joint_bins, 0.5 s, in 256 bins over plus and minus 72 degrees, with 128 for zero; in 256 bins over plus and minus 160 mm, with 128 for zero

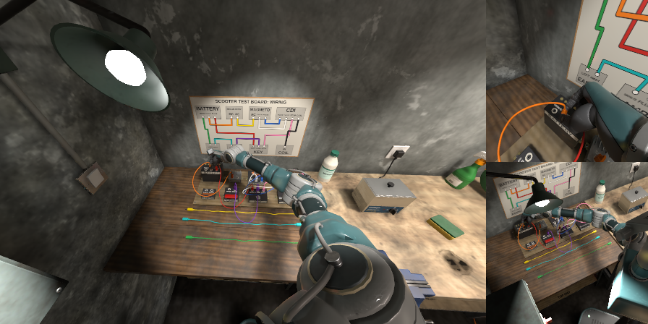R joints 44 44 -43 63 58 -33 36, 721 -327 128, 28 39 -88, 92 -37 13, 0, tips 17 36 124, 16 57 126, 7 45 62, -10 43 56, -22 42 51. Torso joints 839. Base. Camera 118 -58 718, 58 -47 -66, -63 -77 0

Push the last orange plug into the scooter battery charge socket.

126 126 128 125 129 131 125 0 128 128 128 128 128 128 128 128 128 128 128 128 128 128 128 128 128 128 128
